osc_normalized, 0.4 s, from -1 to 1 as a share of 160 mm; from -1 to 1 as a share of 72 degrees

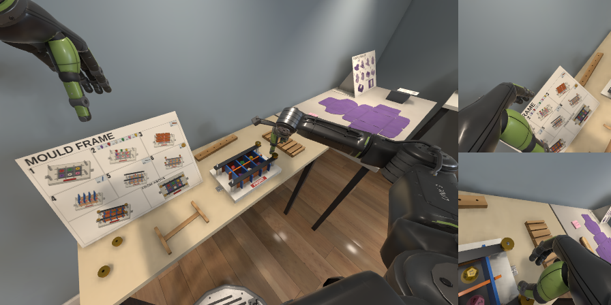R 553 -365 93, -1 1 -100, 86 -51 -1, 40, tips 23 19 125, 24 74 126, 6 74 125, -10 41 66, -21 39 59. L 443 127 424, 0 0 -100, -100 0 0, 96, tips 15 12 123, 21 -106 124, 4 -106 125, -13 -107 122, -28 -104 102. Base. Camera 103 -24 550, 70 -22 -68, -29 -96 0

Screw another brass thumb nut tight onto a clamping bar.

[-0.114, -0.039, -0.003, 0.000, 0.000, 0.000, 0.23, -0.031, -0.006, -0.008, 0.000, 0.000, 0.000, 0.000, 0.000, 0.000, 0.000, 0.000, 0.000, 0.000, 0.000, 0.000, -0.001, -0.008, 0.001, 0.000, 0.000, 0.000, -1.00, 0.000, 0.000, 0.000, 0.000, 0.000, 0.000, 0.000, 0.000, 0.000, 0.000, 0.000, 0.000, 0.000, 0.000, 0.000, 0.002, 0.000, 0.000]
